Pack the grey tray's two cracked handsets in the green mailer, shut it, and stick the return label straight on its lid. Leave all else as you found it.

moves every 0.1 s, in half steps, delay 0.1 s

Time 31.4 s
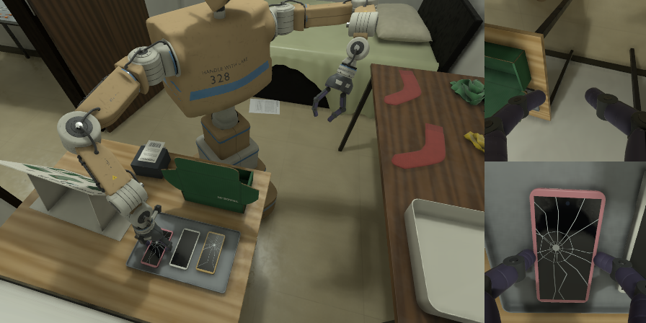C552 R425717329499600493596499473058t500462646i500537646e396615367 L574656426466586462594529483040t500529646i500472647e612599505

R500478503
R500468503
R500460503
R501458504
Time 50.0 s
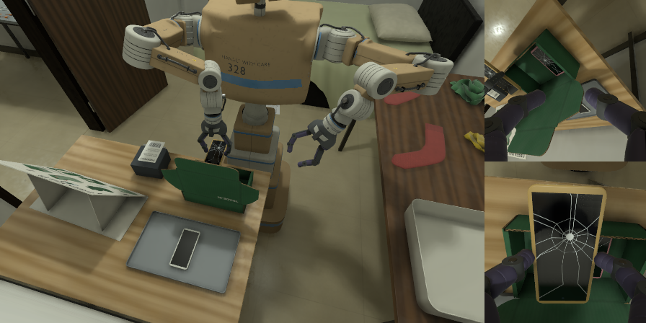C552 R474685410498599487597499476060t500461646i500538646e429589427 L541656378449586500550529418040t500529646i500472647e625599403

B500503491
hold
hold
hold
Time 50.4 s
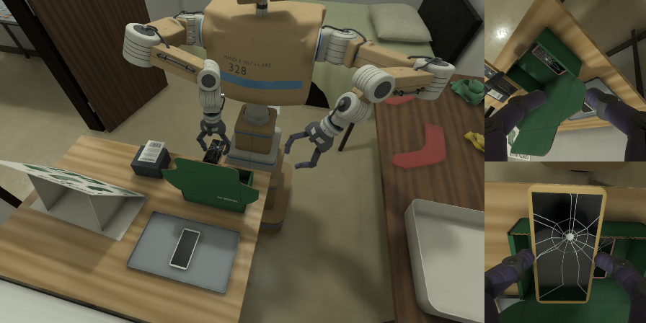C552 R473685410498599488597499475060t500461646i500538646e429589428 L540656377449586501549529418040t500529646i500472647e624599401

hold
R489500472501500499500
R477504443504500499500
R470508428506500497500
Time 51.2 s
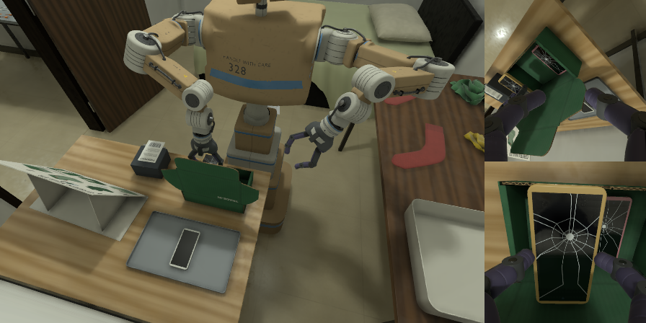C552 R466690390500600493597499475060t500461646i500538646e429595426 L540656377449586500549529418040t500529646i500472647e624599401

R494546489
R499558499e514536491
R500566503
R499568504
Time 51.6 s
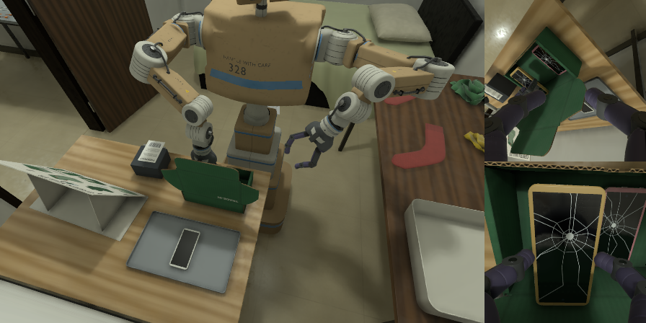C552 R466702388500600493597499475060t500461646i500538646e432603424 L540656377449586500549529418040t500529646i500472647e624599401

R499564504
R497550503
R499536504
R500524503
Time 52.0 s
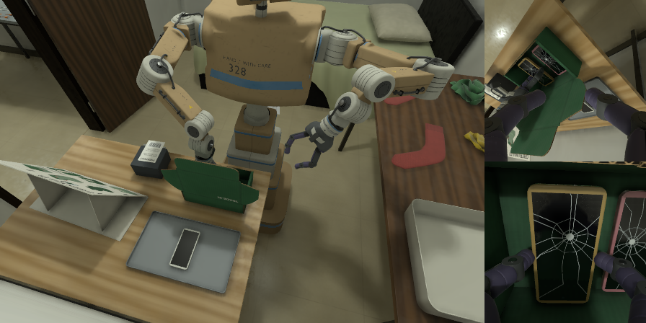C552 R466714389500600493597498475060t500461646i500538646e434612424 L540656377449586500549529418040t500529646i500472647e624599401

R500518503
R499508501
hold
hold
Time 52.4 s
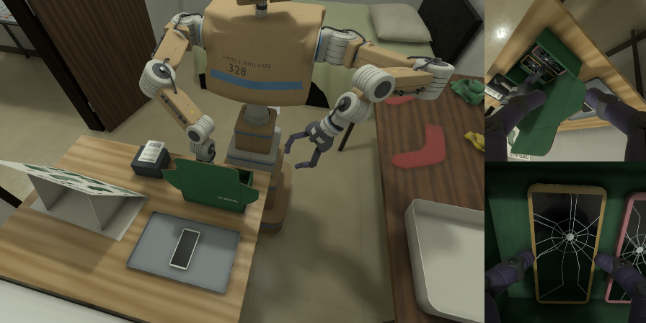C552 R466717388500600493597498475060t500461646i500538646e434614424 L540656377449586500549529418040t500529646i500472647e624599401

hold
R499498504t500508499i500488498
Rt500501500i500499500
Rt500498500i500502500
Rt500497500i500502500
hold
Ri500501500
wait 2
R499480501i500501500
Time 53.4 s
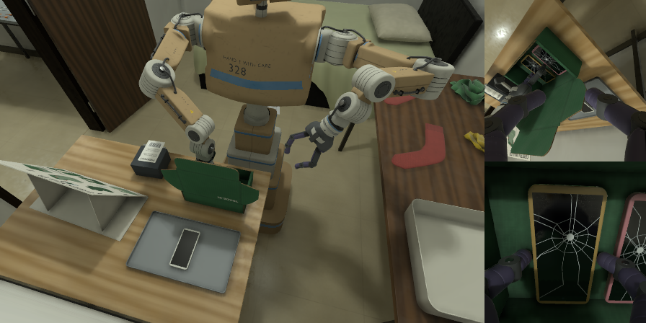C552 R466717389500600493597498475067t500457646i500541646e434614424 L540656377449586501549529418040t500529646i500472647e624599401

R499448501
R499418501t500501500
R500402503e492430506
R490396507497492497500 L492496500
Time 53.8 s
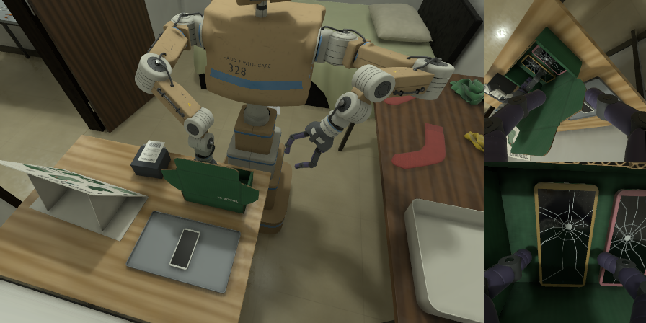C552 R466705388500600492597498475067t500458646i500541646e431603424 L540656377449586501549529418040t500529646i500472647e624599401

R475396511493480493500 L479498493
R460402517489470486500 L466500486
R451406521484464482500 L456498482
R446410523482460479500 L455498480
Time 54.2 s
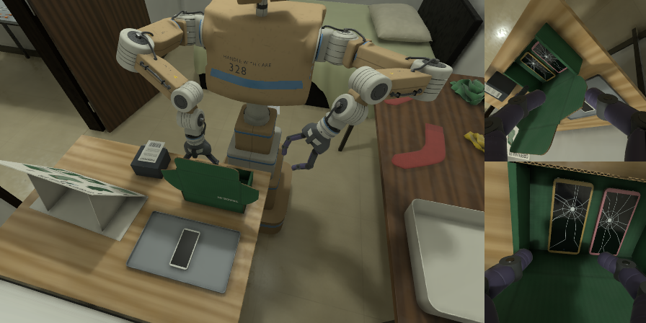C552 R460684391509599485599490491067t500458646i500541646e413589434 L535656375449586501549530418040t500529646i500472647e618598397

R448412521482458479500e404466585 L456498479
R445416510482458482500e418474585 L450498476
R439424490482458482500e435490574 L442500470
R435440466484462482500e460504545 L431500465
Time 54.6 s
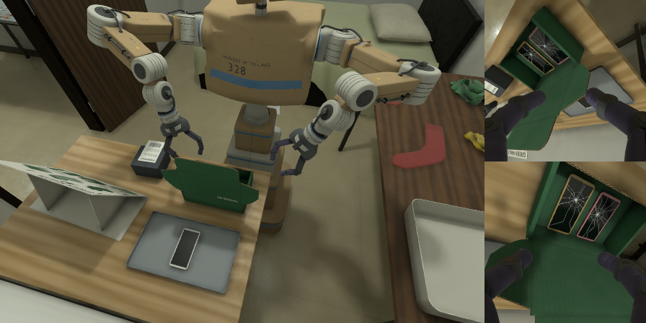C552 R447664392531592477593476528067t500458646i500541646e395584452 L523657368449586501549530418040t500529646i500472647e607598392

R436460442487468484500e489508509 L425500462
R446474435489474489500 L433498465
R462484448490482493500 L450498473
R479490468493490496500 L469498486
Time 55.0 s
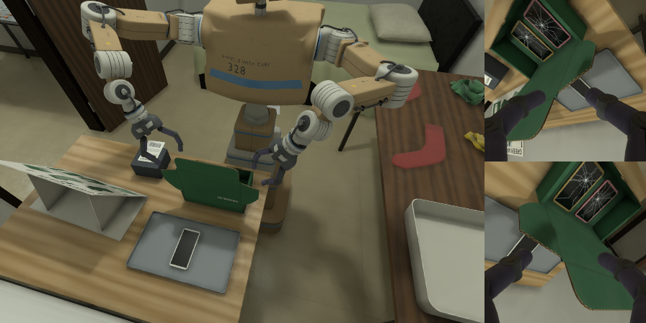C552 R436658379544587477583470548067t500458646i500541646e394585452 L509657360449586501549530418040t500529646i500472647e591596389

R494494489 L489496497
R500496500
hold
hold
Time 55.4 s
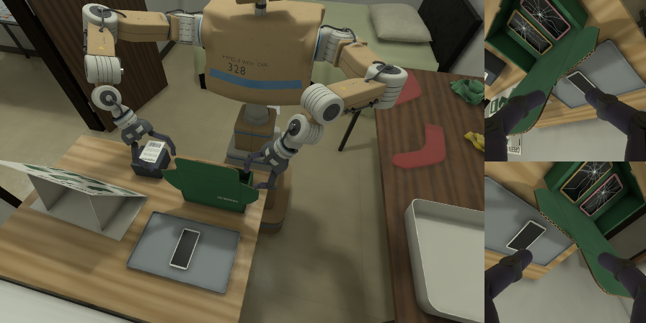C552 R435657378545586476582470549067t500458646i500541646e395585451 L507657360449586501549529418040t500529646i500472647e589596389

hold
hold
R506498503
hold
hold
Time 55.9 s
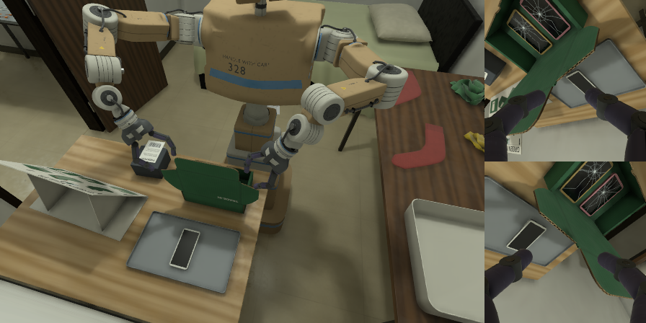C552 R435657378545586476582471549067t500458646i500541646e395585451 L507657360449586500549529418040t500529646i500472647e589596389

hold
R507514501t500512500i500488500 L497514503
R511530500 L493530504
R514536500t500507500i500493500 L492538506
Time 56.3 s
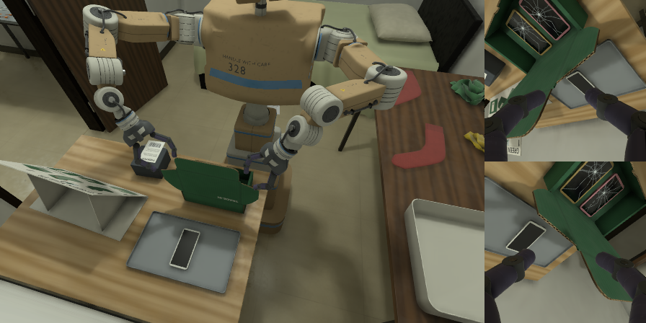C552 R436661377545586476582471549050t500467646i500534647e395587450 L506661360449586501549529418040t500529646i500472647e588598389

R513536501t500504499i500494499 L493538504
R514536500t500503500i500496500 L492538506
R514534500501502499500t500504500i500493499 L492536506501498501500
R513530501504510496500t500501501i500499501 L493532504506490500500
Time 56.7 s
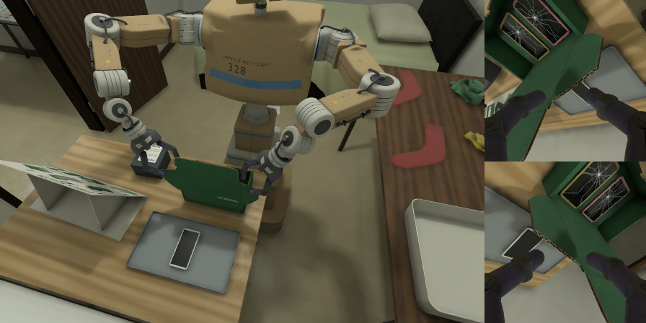C552 R439669377545586477582470548039t500472646i500528646e395592448 L504669360449586501549530418040t500529646i500472647e587603388

R510524499508520494500t500504499i500493499 L494524503511480500500
R507512501517532491500t500499500i500502500 L497512503518468501500
R503500503521542490500i500502500 L501500504523458500500
R503494506523546489500 L503494506525454500500
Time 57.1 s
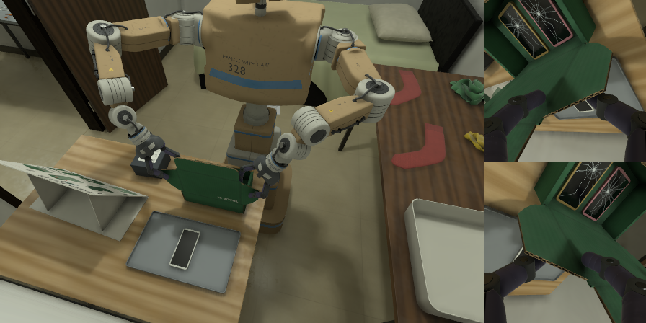C552 R440673377545586476588461525037t500472646i500526646e395596447 L503673360449586500565539435040t500529646i500472647e586607388

R506492508524546487500e501502499 L501494510528454500500
R506494511524546487500 L503496511528454500500
R507494513524546487500 L503494514527454499500
R509494514523546486500 L500494517527454499500e497502500
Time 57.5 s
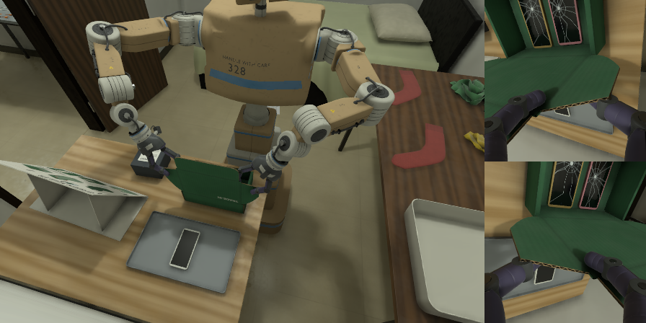C552 R441672378545586476586451487040t500471646i500527646e394597448 L503672362449586500582549470040t500529646i500472647e586610388

R511496514524546487500 L497496520528454500500
R517496511524546487500i500501501 L493496518527454501500
R521496510524546487500t500501501 L489496517527456501500
R530498507523546486500i500503501 L480498520527456501500i500498500
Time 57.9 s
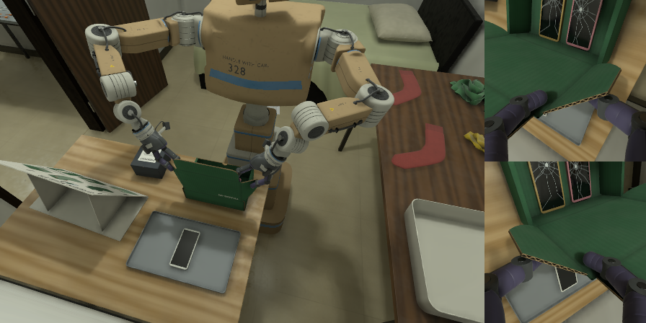C552 R443672381545586476570449450039t500470646i500526647e392599449 L501672365449586500586551510039t500530646i500474646e586612388

R538500504521540487500t500502500 L472500523525458500500t500498500i500497500
R547500498514526491500i500503500 L462500521517472500500
R548498494 L458498517i500496501
R533498496501502499500t500501500i500503500 L472498511
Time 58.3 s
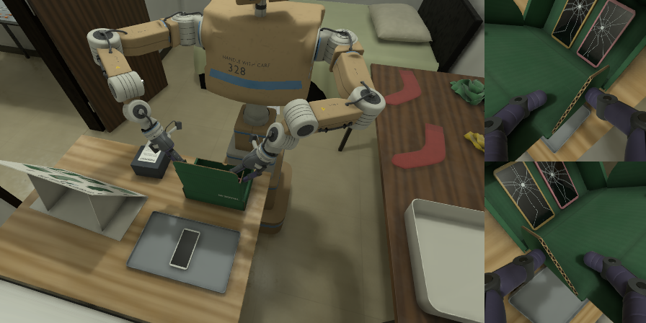C552 R451672380545586476556452432040t500471646i500528647e395601446 L494672369449586500581548533039t500529646i500473646e580613388

hold
Li500498500
R504496501
R500496503t500500499i500502500 L504496501t500500499i500497500
R477494514e490492513 L528492500
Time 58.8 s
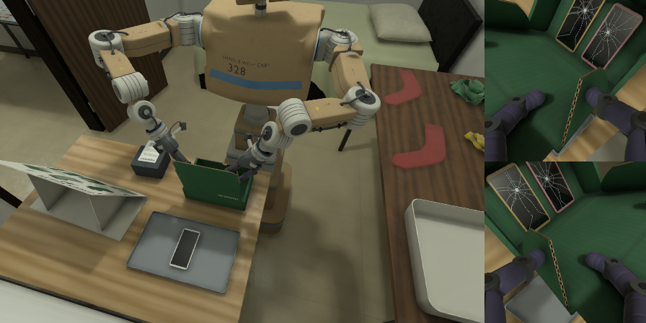C552 R453672380545586476555452432042t500471646i500529647e395601445 L493672369449586500581548533042t500529646i500471647e579613388

R455490528i500501500 L557484500i500498500
R455482545 L571458506t500499500i500501500e564472498
R466478559499498501500t500501500i500499500 L571436508500502500500e565444503
R480488574489490506500 L552420496496510504500e548436508
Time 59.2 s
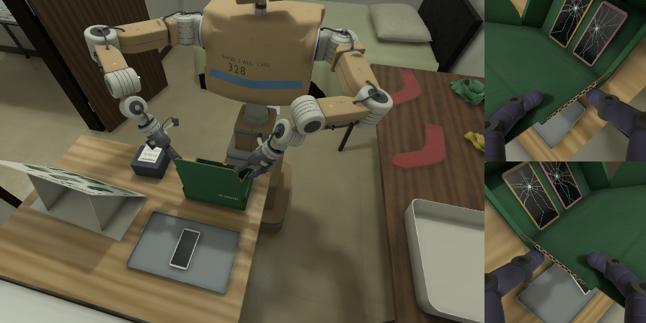C552 R445670386545586475555451432043t500471646i500530647e388599455 L504666370449586500581549532044t500529646i500469647e592608388

R493506578479482510500t500499501 L525420477492518509500t500501500e525448506
R507526572469476514500 L491432458486524514500e494462503
R520540559462472516500t500499500 L465448445483528517500
R526544551460470517500 L450460445482528518500
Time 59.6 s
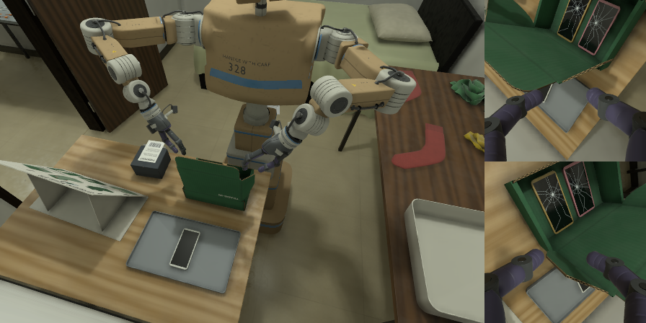C552 R444673401542584466568446451043t500470646i500530647e380603468 L506652363442582501580557517044t500530646i500470647e593599389

R528546545458470517500 L441464452482530518500
R530542527459470516500 L426476478482528518500
R530542510462472516500 L408486499482526518500
R530540490465474516500 L400496519483524517500
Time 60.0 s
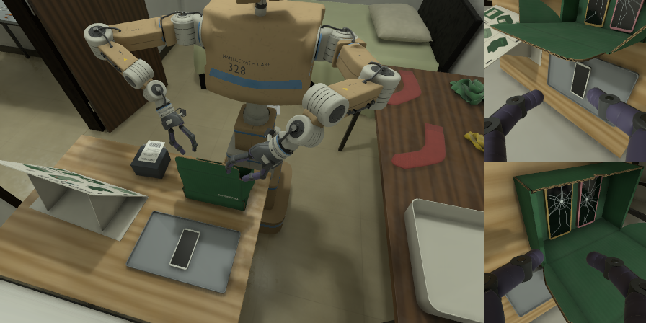C552 R450683408542576451582445484043t500470646i500530647e378613474 L491645355432574505573568492044t500530646i500470647e579597389

R527538479467478513500 L397502530484522516500
R523538480473482510500 L394504536487518513500
R517538486482488507500 L400504538492512509500
R510534493490492504500 L418502543
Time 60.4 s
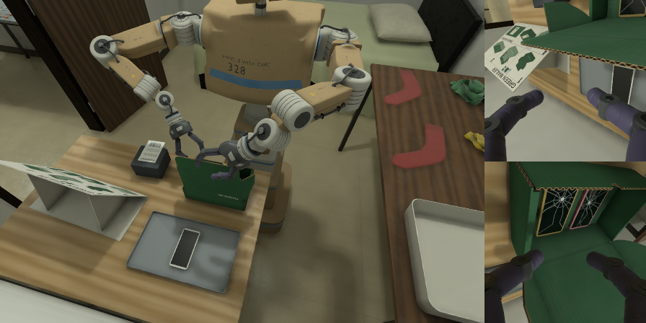C552 R454691404543569442587452508043t500470646i500530647e380622473 L469646360427567509564573474044t500530646i500470647e561599392

R504528499 L442502544497500503500
R503518500497500500500 L479500547
R503510500e503504494 L506498554
R504508501 L517496557
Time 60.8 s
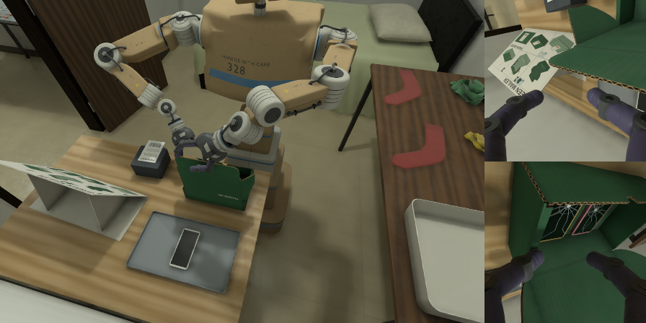C552 R455697403543567440588454512041t500472645i500530647e380625472 L458646370426567509562573472044t500530646i500470647e560602392

R504510501 L518496555
R504512501 L517502557
Rt500495502 L517504557
L517506557
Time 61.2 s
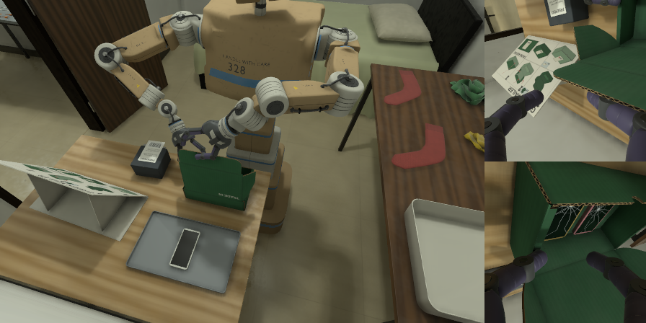C552 R454697403543567439588454512039t500474644i500530647e380625472 L461647381426566508562573473044t500530646i500470647e567605389

Rt500492503 L518508552
Rt500491503 L516510547
L513512538t500499501
Rt500490503 L510518535
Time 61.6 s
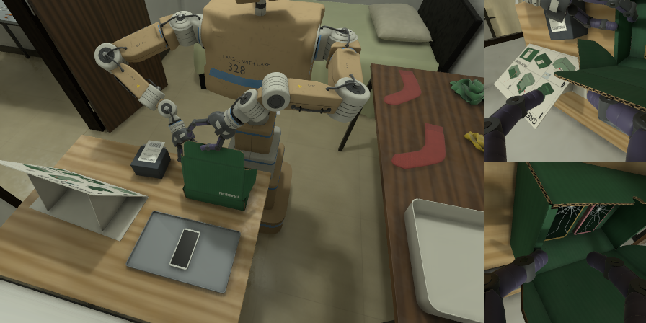C552 R454697403543567439588455512039t500474645i500530647e380625472 L464649392426566508562573472044t500530646i500470647e571609389

Rt500489504 L510522533
L510526530
R506510503t500488503 L507530527t500502500
L506536523
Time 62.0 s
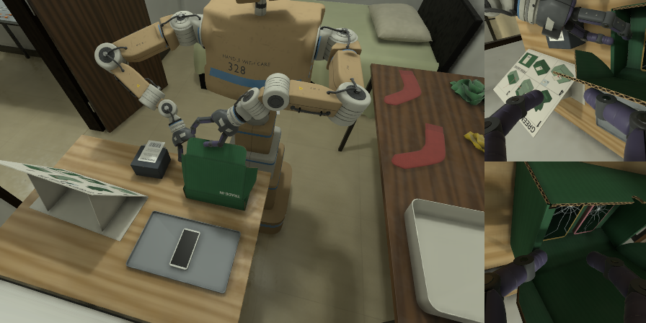C552 R455697403543567439588455512040t500473646i500530647e380625472 L466654397426566508562573472040t500526646i500470647e572613389

Rt500487502 L504538518t500505501e499520501
Rt500487502 L504540513t500507502
Rt500486502 L503542506t500508502
L500542497t500509502
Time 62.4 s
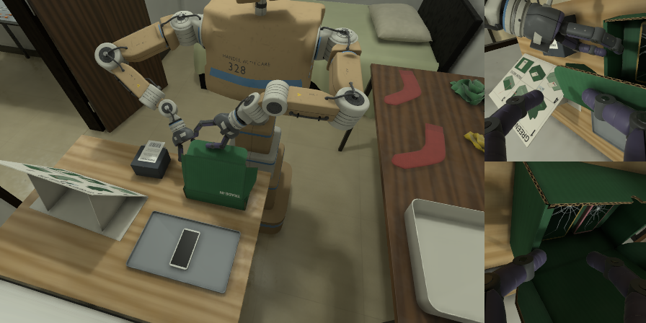C552 R455697403543567439588455512041t500472646i500530647e380625472 L466661400426566508562573472039t500526645i500470647e573618389

Rt500486502 L499538490t500509501
Rt500485502 L497532480t500510502
L496526476t500510502
Rt500485502 L497518480t500511502
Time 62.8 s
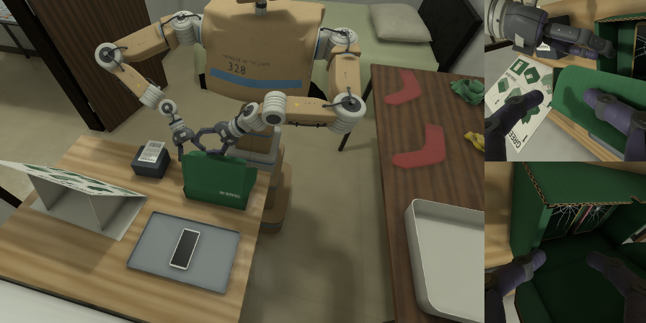C552 R455697403543567439588454512041t500472646i500530647e381625472 L466669397426567509562573472044t500531646i500470647e572622390

Lt500505501
Rt500484502 Lt500496499
Lt500494499
hold
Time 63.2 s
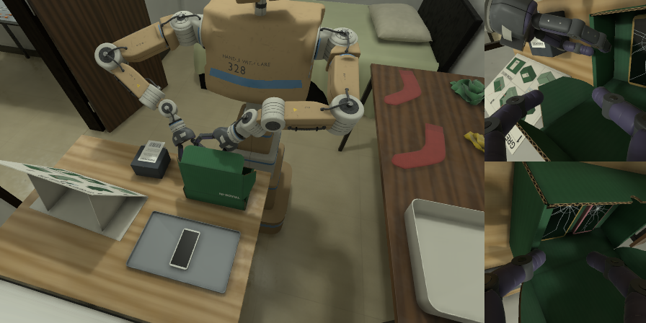C552 R455697403543567439588454512042t500471646i500530647e380625472 L465670396426566509562573473047t500534647i500470647e572622390

hold
R492502509 L523472503
R479490516 L547446504
R470478521 L562426508
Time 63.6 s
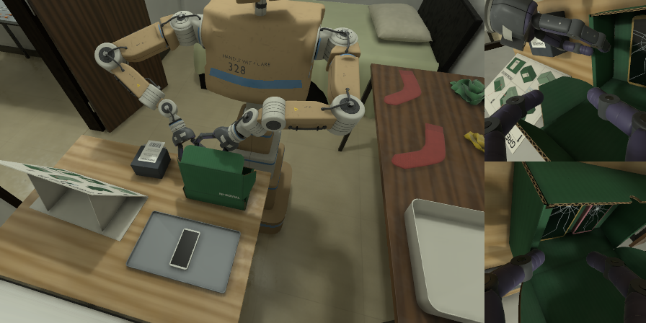C552 R454696404543567440588454512047t500467647i500530647e379624475 L468666396426566509562573473044t500531646i500470647e576620389

R468464521503502497500t500504500 L571422508501500499500
R465464518513508493500t500511499 L582438494507492496500e566454496
R460466511521514487500t500511499 L590462477516484493500
R456470504531522483500t500506499 L595484462523476489500
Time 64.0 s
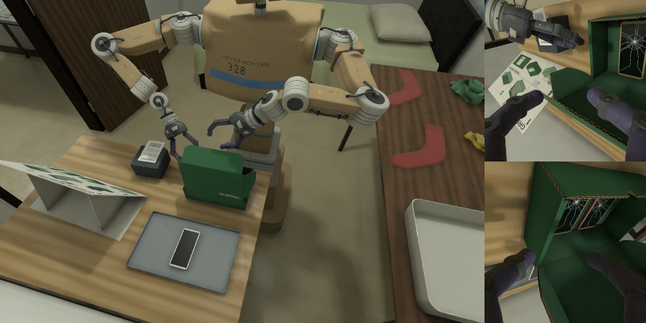C552 R446690408543569442587450506048t500466647i500530647e376618483 L483653395426567507565573478044t500531646i500470647e591611388

R453472502537526480500t500503499 L595496453525472486500
R455474500538526479500 L592504450525470486500
R456474502538526479500e499468496 L592504450525470489500
R455472500538528479500e500472492 L593506449527470487500
